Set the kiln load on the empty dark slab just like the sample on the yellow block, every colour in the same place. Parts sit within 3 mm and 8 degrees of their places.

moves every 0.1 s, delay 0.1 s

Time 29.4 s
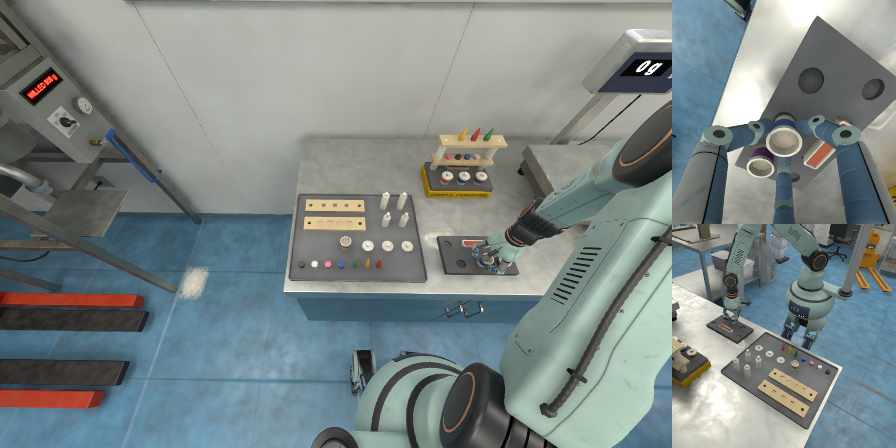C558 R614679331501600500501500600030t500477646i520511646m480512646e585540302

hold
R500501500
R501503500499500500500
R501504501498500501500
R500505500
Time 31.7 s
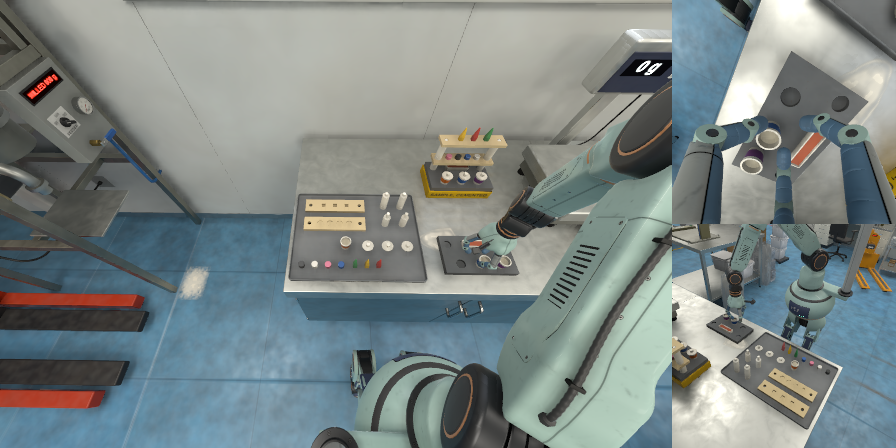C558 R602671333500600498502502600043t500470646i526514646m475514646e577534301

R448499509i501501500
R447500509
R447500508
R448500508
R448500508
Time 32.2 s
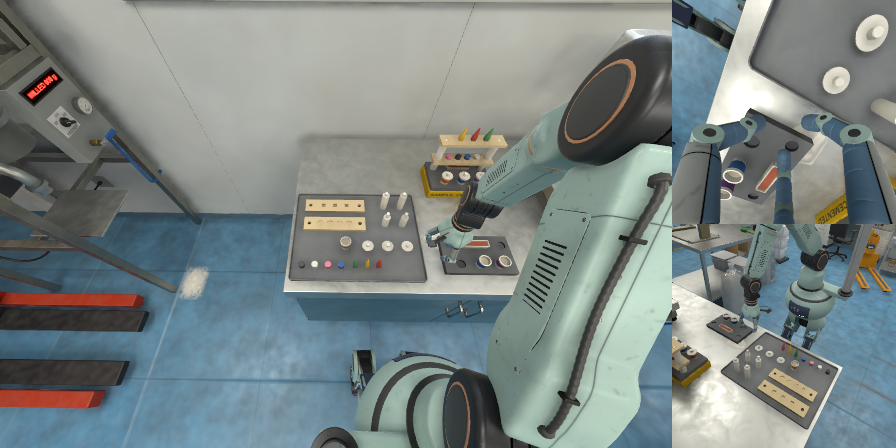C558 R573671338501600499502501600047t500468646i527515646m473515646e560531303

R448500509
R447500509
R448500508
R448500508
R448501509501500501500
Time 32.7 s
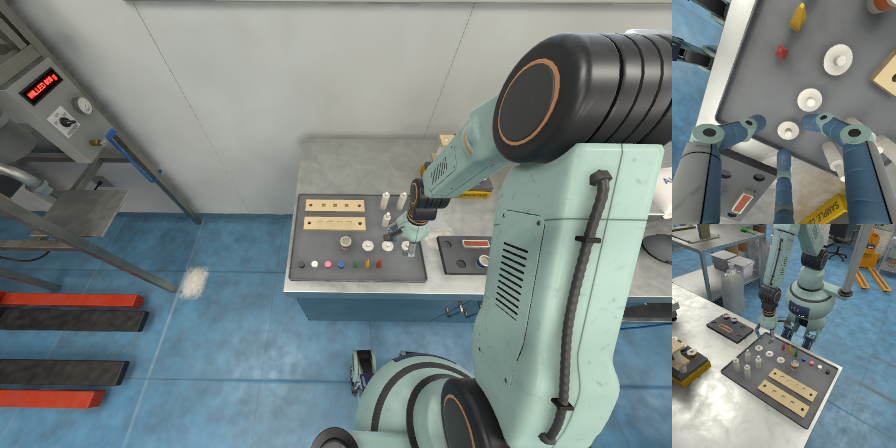C558 R544671343501600499502501600047t500468646i527516646m473516646e544531306

R447501509
R448502509
R449503508
R452505507
R457506507
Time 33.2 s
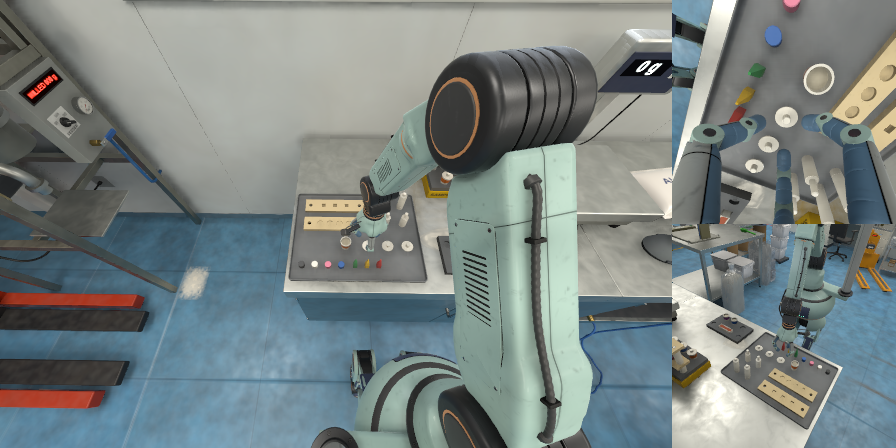C558 R515672347501600500502500600047t500468646i527516646m473516646e528535307

R470508505
R482509503
R492506501
hold
hold
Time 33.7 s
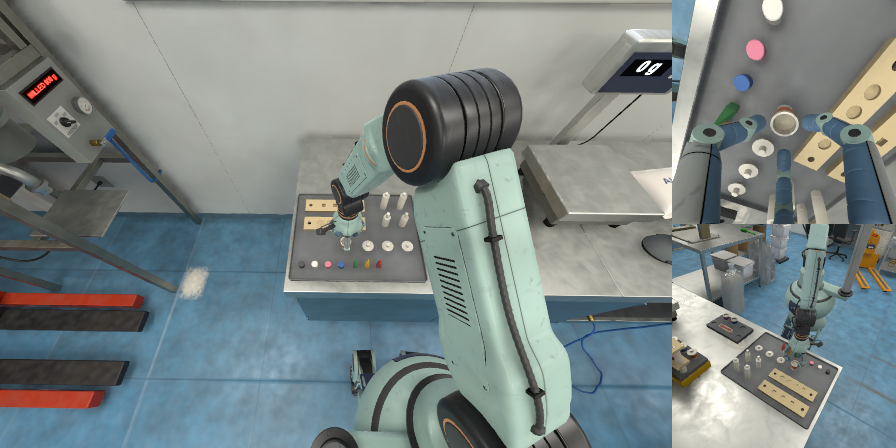C558 R501675350500600500502500600047t500468646i527516646m473516646e520540309

hold
hold
R500507500
R500514500
R500517500
R500516500501500500500t500504500i496498500m504498500
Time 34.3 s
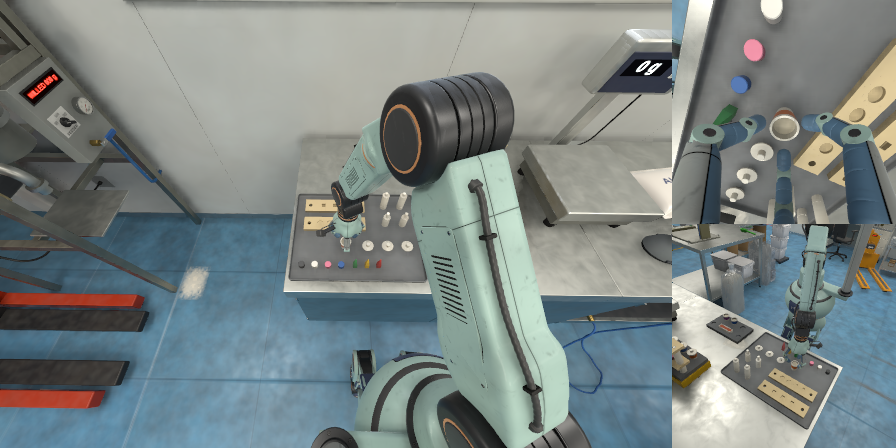C558 R500678350500600500502500600047t500468646i527516646m473516646e519542311

R500511500
R500505499
R500502500t500504500i496498500m503498500
Rm503498500
Rt500504500i497498500m503498500
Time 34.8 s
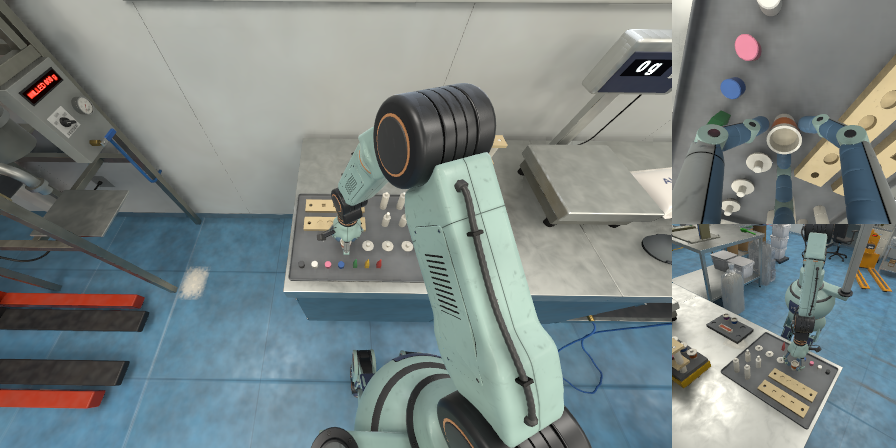C558 R500683350500600501502499600038t500473646i523513646m477513646e518545313

Rt500501500i501500500m504498500
Ri498499499m502499499
Rt500504498i493496497m506497497
Rt500506498i491495497m506496497
Ri492496497
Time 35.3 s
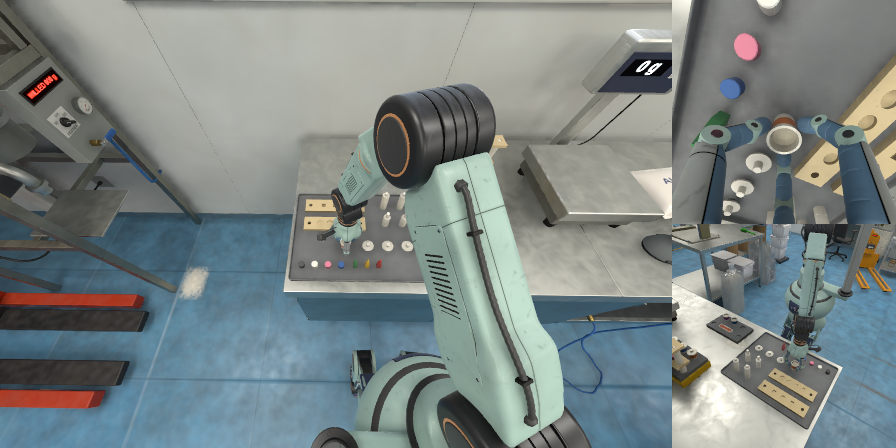C558 R500683350500600501502499600034t500475646i522512646m479512646e519545313

hold
Rm506497498
hold
R501498500i493496497m507496497
R503490499i493495497
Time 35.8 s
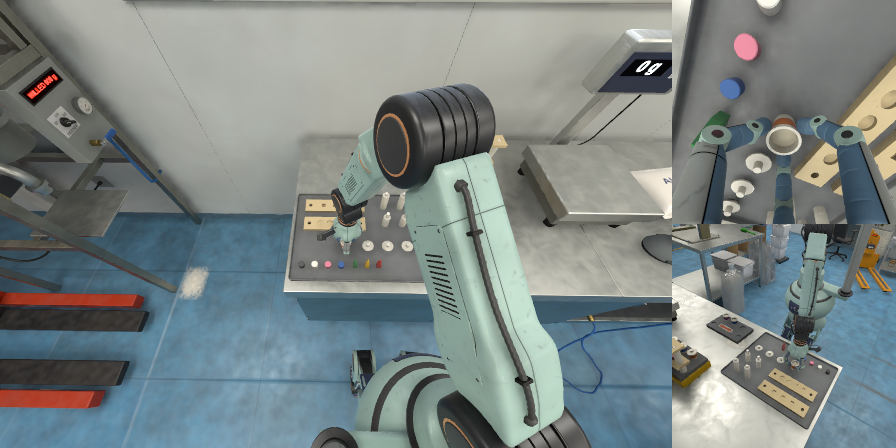C558 R500683350500600501502499600032t500475646i521512646m479512646e519545313

R508482498t500506498
R524482496
R541485493i492495497m508496497
R550489491t500507497i491495496m509495496
R553493490
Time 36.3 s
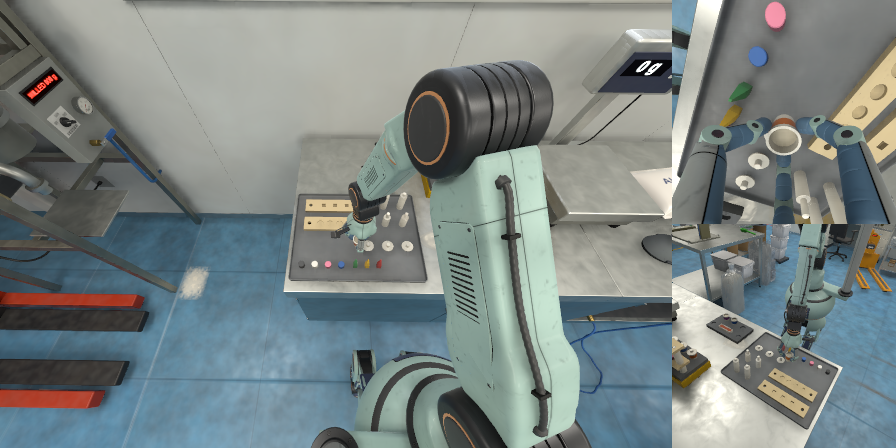C558 R514675347500600501502499600032t500475646i521512646m480512646e526538309

R553497490
R554499490m508495497
R554499491
R554499490
R554500490
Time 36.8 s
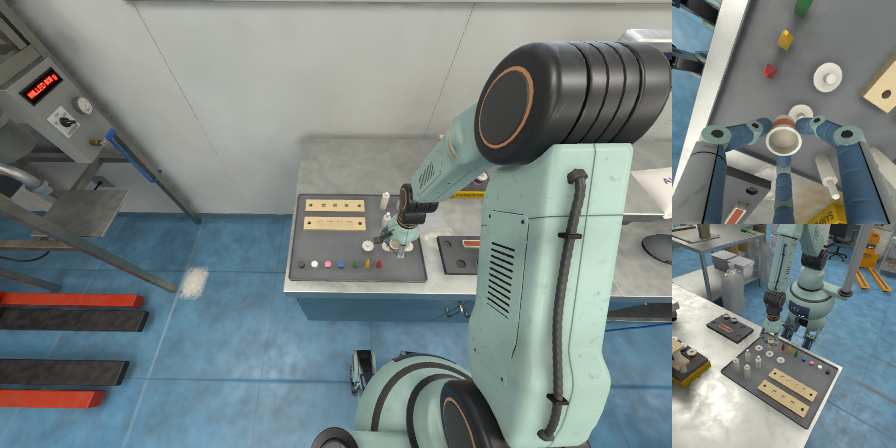C558 R543674342499600501501499600031t500476646i521512645m480511645e543533307

R554500490
R554500490
R553500490
R553501490
R553503490
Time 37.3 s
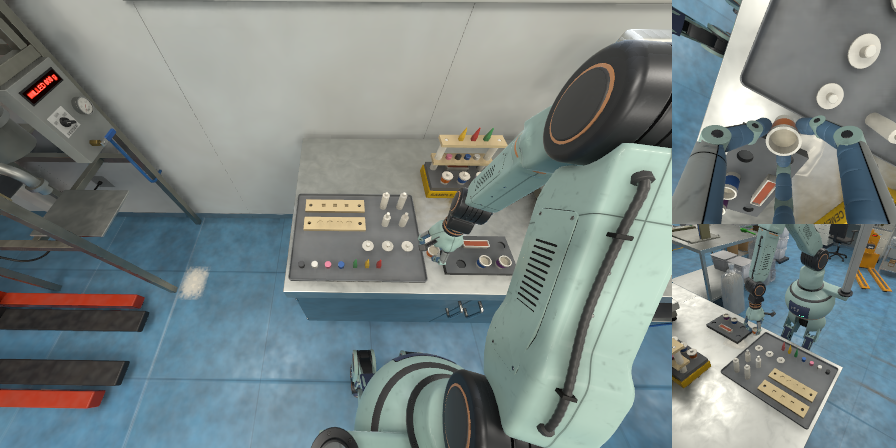C558 R573674336499600501501499600031t500476646i520512645m480511645e560532305

R551505491
R546507491
R533508494
R519509496
R508505499
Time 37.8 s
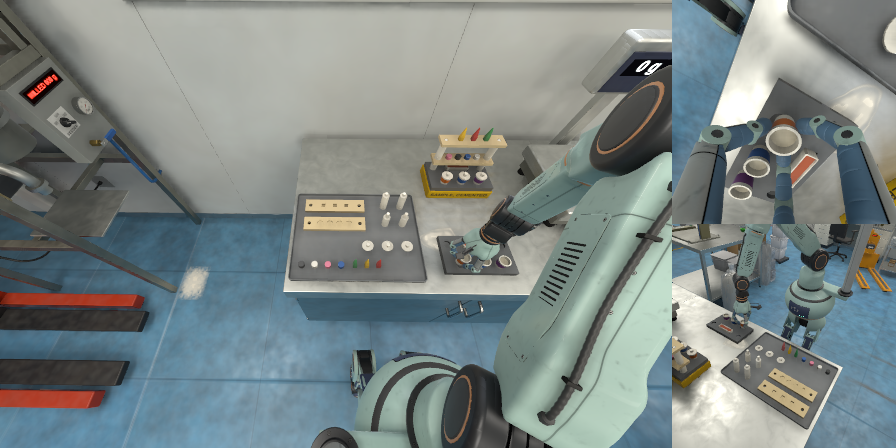C558 R595677332499600501501499600031t500476646i520512645m480511645e575536303

hold
R500500500500500499500i492494497
hold
hold
hold
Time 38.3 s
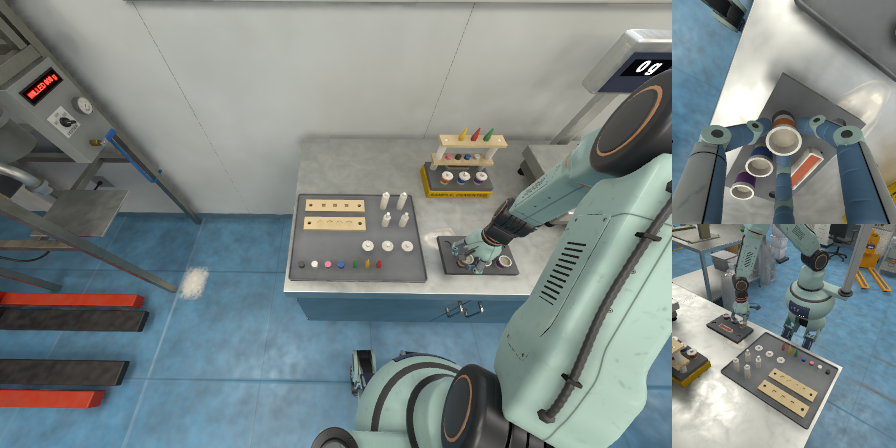C558 R598679332501600501501499600031t500476646i521511646m480511645e577537304

R500501499498500500500
R500503499497500501500
R500504499
R500504500
R500505500
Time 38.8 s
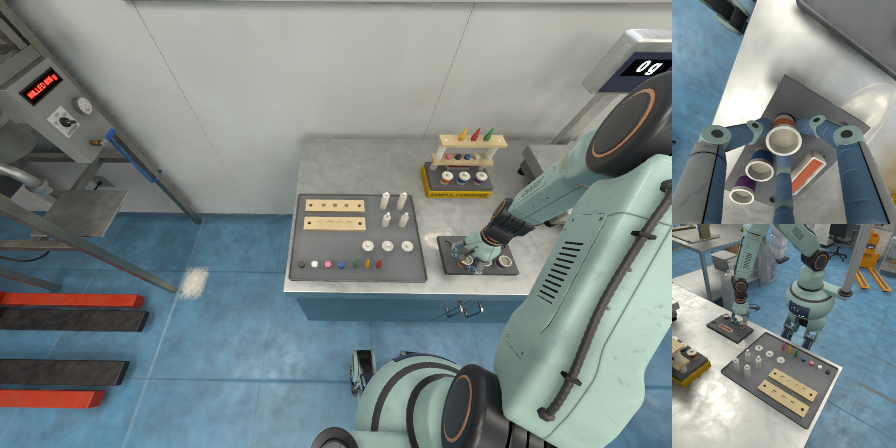C558 R598680331500600498501502600031t500476646i521511646m480511645e577539305

R500505500
R500504500
R500504500
hold
hold
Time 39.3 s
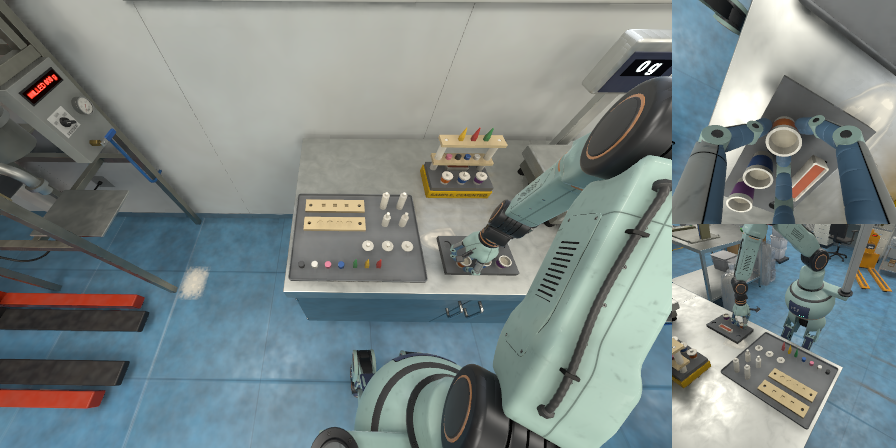C558 R598682332500600498501502600030t500476645i520511646m480511645e578541306

hold
Rt500505498i494496497m506497498
R500499500t500502499i498499499m502499499
Rt500499500i501501500m499500500
R500498500t500497500i503502500m497501500
R500490500t500497500m497501500
R497481501m498501500
R483478507
R467479514501499500500t500502501i497499501m503499501
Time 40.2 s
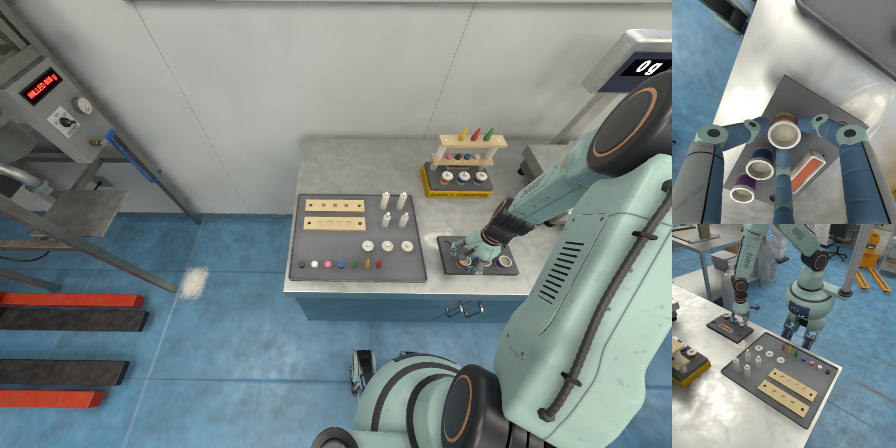C558 R597679332500600498502502600037t500473645i523513646m477512646e576537304

R456487519t500507501
R451496521t500503501i497499501
R450502521t500504500i496498500m504498500
R451505521501500501500i496498499m504498499
R453509519t500506498i492496497m507496497
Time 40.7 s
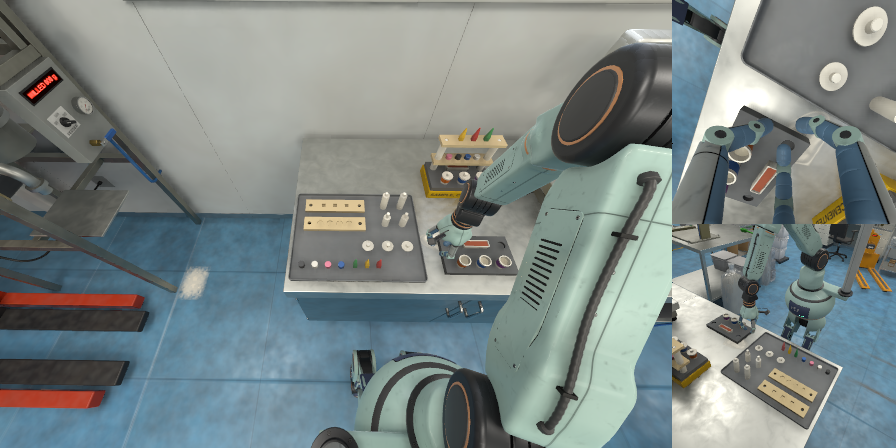C558 R574672341500600499501501600030t500477646i520512647m480511647e561533306

R459513516t500501499i498499499m502499499
R473516512501500500500t500503499i495497498m505498498
R487515506t500499501i501500501m499501501
R495509502t500503499i497498499m503498499
Rt500506498i493496497m507496497
